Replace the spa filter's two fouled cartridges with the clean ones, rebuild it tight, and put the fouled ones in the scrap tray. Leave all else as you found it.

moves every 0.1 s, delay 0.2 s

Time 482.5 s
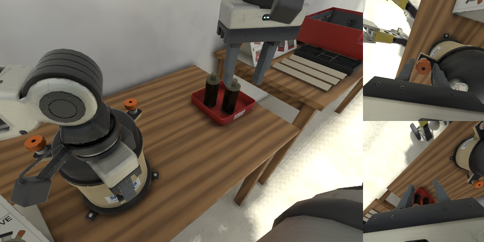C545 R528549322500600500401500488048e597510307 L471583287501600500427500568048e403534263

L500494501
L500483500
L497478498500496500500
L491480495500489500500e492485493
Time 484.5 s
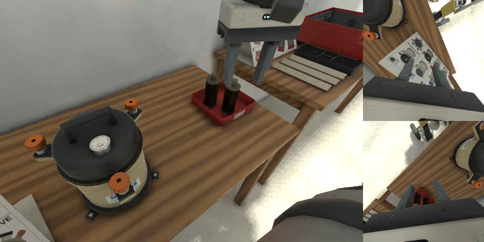C545 R528549322500600500401500488048e597510307 L410549257500600501488501401048e375522200

L500500500
hold
hold
hold
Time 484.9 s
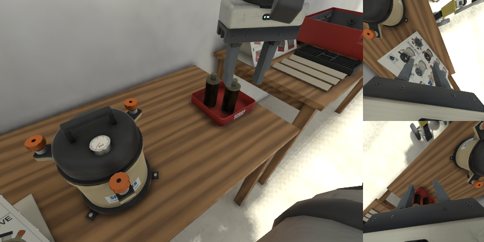C545 R528549322500600500401500488048e597510307 L409549257500600501490501400048e375522200

hold
hold
hold
hold
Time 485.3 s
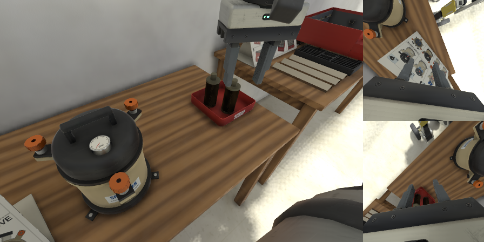C545 R528549322500600500401500488048e597510307 L409549257500600501490501401048e375522200

hold
hold
hold
hold
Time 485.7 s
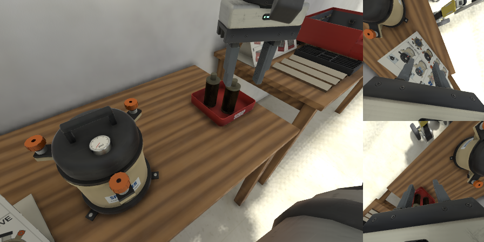C545 R528549322500600500401500488048e597510307 L409549257500600501490501401048e375522200

hold
hold
hold
hold
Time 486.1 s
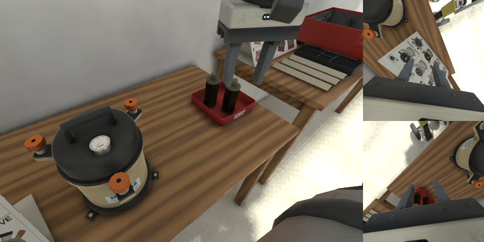C545 R528549322500600500401500488048e597510307 L409549257500600501490501401048e375522200

done
